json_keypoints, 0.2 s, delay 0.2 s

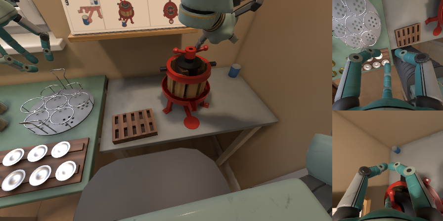R 538 -318 329, 49 -73 -49, -42 29 -86, 71, tips 0 -8 147, 8 4 147, -97 58 126. L 485 258 329, 6 -15 -99, 31 -94 16, 37, tips 0 27 146, 22 -13 146, -23 -13 146. Base. Head -11 51. Camera 101 -14 522, 61 -12 -78, -19 -98 0
{"right": {"points": [479.3, -231.3, 387.2, 556.7, -331.7, 367.7, 518.4, -305.2, 289.9], "thumb": [0.0, -8.0, 146.5], "index": [7.8, 4.3, 146.6], "middle": [-96.9, 58.3, 126.3]}, "left": {"points": [477.9, 276.5, 447.2, 493.6, 231.5, 333.4, 475.8, 284.9, 324.1], "thumb": [0.0, 27.2, 146.2], "index": [22.5, -13.5, 146.1], "middle": [-22.5, -13.1, 146.1]}, "base": [0.0, 0.0, 0.000], "head": [-0.195, 0.891]}

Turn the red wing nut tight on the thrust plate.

{"right": {"points": [431.9, -199.2, 385.3, 508.4, -299.3, 364.6, 471.3, -274.2, 289.7], "thumb": [0.0, -7.9, 146.8], "index": [7.5, 3.9, 146.4], "middle": [-94.3, 54.6, 129.1]}, "left": {"points": [477.5, 276.0, 447.4, 493.3, 231.0, 333.7, 475.5, 284.3, 324.4], "thumb": [0.0, 27.7, 146.9], "index": [22.3, -13.1, 146.0], "middle": [-22.7, -13.1, 146.0]}, "base": [-0.1, 0.0, 0.000]}
